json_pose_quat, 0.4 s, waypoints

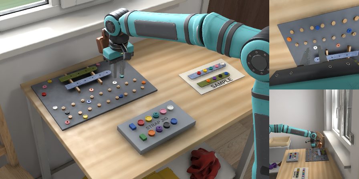R 768 -77 74, 0 0 -100, 30 95 0, 25. Base. Camera 91 809 923, 43 -64 -64, -81 -59 4
{"arm": {"position": [0.768, -0.077, 0.074], "rotation": [0.002, -0.151, -0.989, -0.002], "gripper": 0.025}, "base": [0.000, 0.000, 0.000]}

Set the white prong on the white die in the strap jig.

{"arm": {"position": [0.789, -0.083, 0.045], "rotation": [-0.001, -0.151, -0.989, -0.001]}}
